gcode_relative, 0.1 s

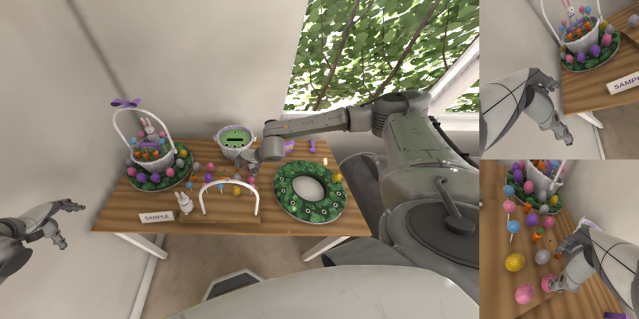R 557 -185 116, -1 0 -100, 88 47 -1, 59, tips 12 13 134, 26 88 136, 7 89 135, -11 44 71. L 465 441 185, 0 0 -100, -100 0 0, 104, tips 9 10 133, 25 -112 135, 6 -113 135, -11 -113 131. Base. Head -17 49. Camera 129 -22 722, 63 -19 -75, -29 -96 0

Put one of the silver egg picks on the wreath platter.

T1 G91 G1 X3.3 Y10.8 Z-3.9 A0.1 B-0.2 C0.3 S59.1
T2 G91 G1 X0.1 Y0.3 Z-0.2
